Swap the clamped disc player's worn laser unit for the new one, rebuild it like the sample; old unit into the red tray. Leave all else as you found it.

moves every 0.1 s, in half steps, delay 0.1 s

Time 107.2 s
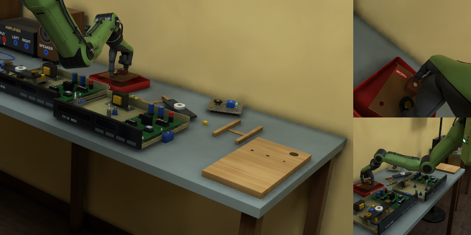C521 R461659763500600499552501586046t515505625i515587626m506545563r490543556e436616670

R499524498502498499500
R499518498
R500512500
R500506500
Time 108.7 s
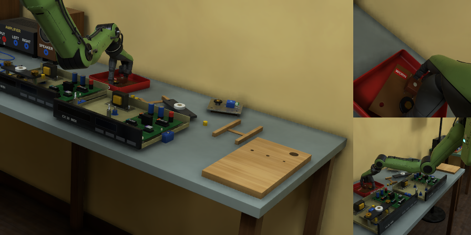C521 R461665763500600500551500586056t514499624i516595626m506544567r490541560e435617669

R498486501m500499505r500499504
R500472500499500498500m500499504
R500462500r500500502
R500454500499500498500
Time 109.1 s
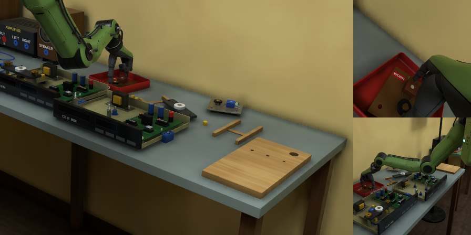C521 R461660763501600500550500586056t515499624i515595626m506544573r490540565e436616669

R500450500499500498500m500500501
R500448500499500498500
R498448501499500498500
R510460497499504498500
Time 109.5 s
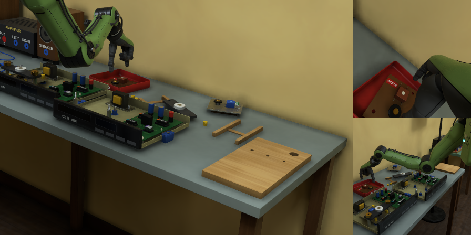C521 R461650763502600499551500586056t515499624i515595626m506544574r490540566e437615670

R533480491499510498500
R556494482500518500500
R577498472502526499500
R588498466502530499500
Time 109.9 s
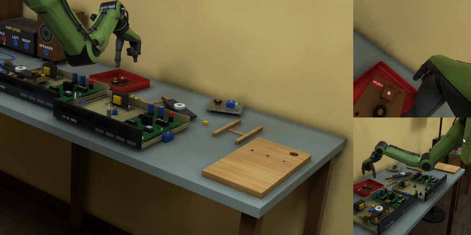C521 R472646759503600499561499579056t515499624i515595626m506544574r490540566e443613669

R590496461501532497500
R588496457499532498500
R586496454499532498500
R583496451501532497500
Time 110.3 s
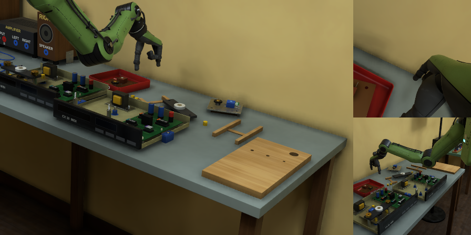C521 R489645752503600499577498564056t515499624i515595626m506544574r490540566e451611666

R580496446501534497500
R575496444499534498500
R571494445499532498500
R566494444499532498500
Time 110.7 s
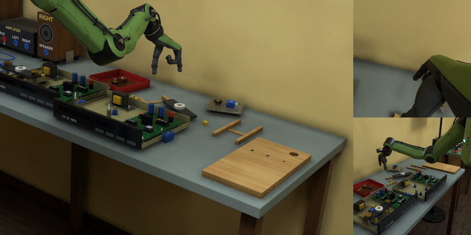C521 R506645741504600498590497543056t515499624i515595626m506544574r490540566e460607660

R561496442499534498500
R554496443501534497500
R551494444501532497500
R544494443499532498500
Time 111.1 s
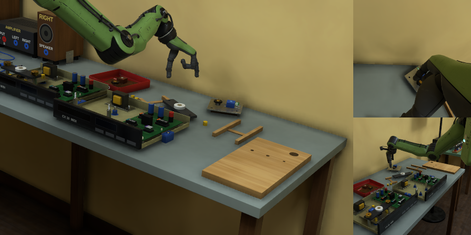C521 R521644727505600497599495515056t515499624i515595626m506544574r490540566e467603655

R539496443499534498500
R532496451499530498500
R524496462499524498500
R515498475497514499500
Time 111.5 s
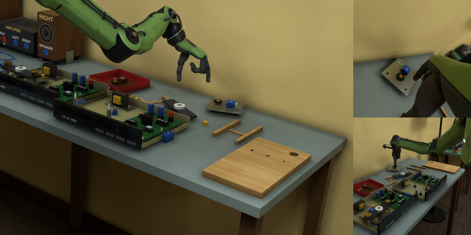C521 R528643717506600495600494495056t515499624i515595626m506544574r490540566e470601652

R504498489498506501500
R499498498500502500500
hold
hold
B496500495
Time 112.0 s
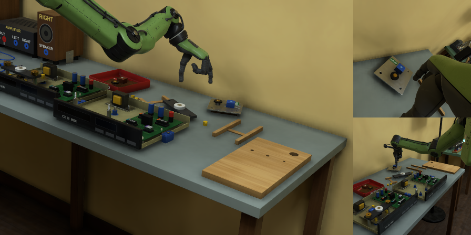C521 R529643715505600495599494490056t515499624i515595626m506544574r490540566e471601652

B483500480
R502498495 B468501462
B457502450
B456502449
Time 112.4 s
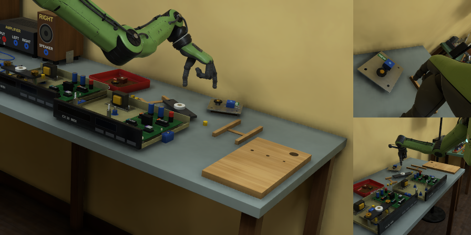C521 R534644700505600493599494484056t515499624i515595626m506544574r490540566e472601638

B465501460
B481501478
B498500489
R498504511 B513500482
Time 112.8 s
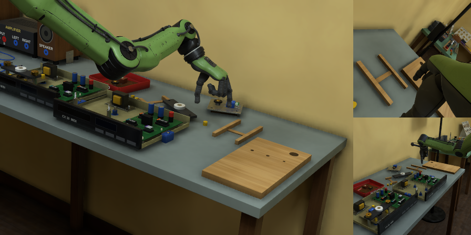C521 R540643661505600494596494472056t515499624i515595626m506544574r490540566e473601610

R501502502 B523500464
B530499448
B533498440
R501502499500500500500 B533498441
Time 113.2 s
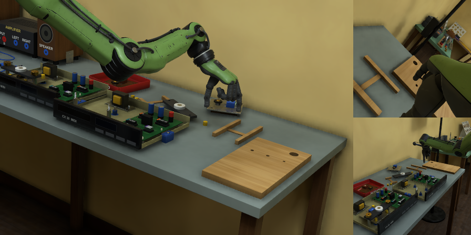C521 R551643650504600493592494461056t515499624i515595626m506544574r490540566e478601605

B528499450
B521499464
B511500482
R497496500 B506500502
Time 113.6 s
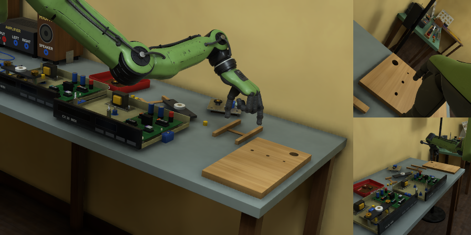C521 R561644635503600492586494449056t515499624i515595626m506544574r490540566e482601601

R496496502 B509500522
B519501539
R501502508 B528501553
B533502561
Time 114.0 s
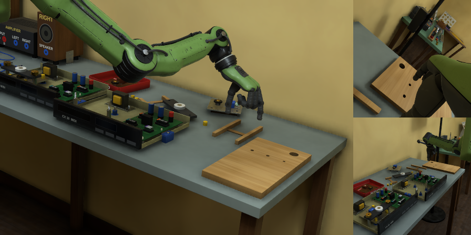C521 R561643649503600494589494454056t515499624i515595626m506544574r490540566e485601612

R499500504 B535502564
R497496500500500500500 B534502562
B530502554
B523501543
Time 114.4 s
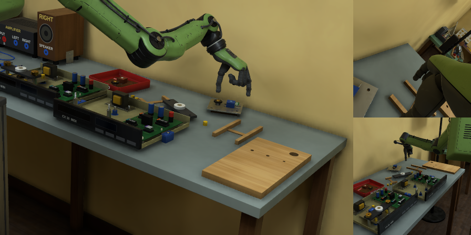C521 R556643705504600494596494474056t515499624i515595626m506544574r490540566e489601655

B514501526
R500498493 B505500510
hold
hold
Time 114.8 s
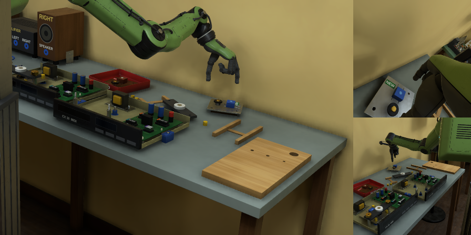C521 R552643722505600494598494480056t515499624i515595626m506544574r490540566e488601663

hold
R500502504
hold
hold
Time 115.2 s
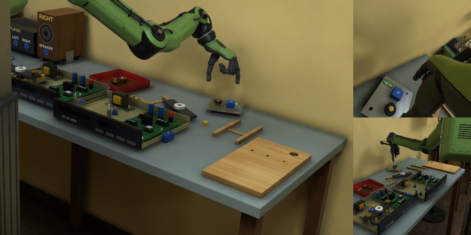C521 R552643721505600494598494480056t515499624i515595626m506544574r490540566e488601663

R499500498t500498500i500502500
R504514500
R507530500501500502500
R511546498504502502500
